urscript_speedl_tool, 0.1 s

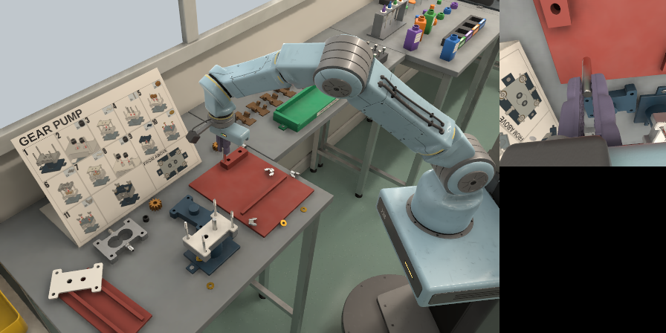R -73 765 899, -1 100 0, 81 0 -59, 8. Base. Camera 884, 0 68 73, 100 0 0

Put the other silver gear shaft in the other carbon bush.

speedl(in_tool([-0.192, 0.112, -0.081, 0.04, -0.03, -0.12]), a=5)
rq_move(255)
set_base([0.000, 0.000, 0.00])
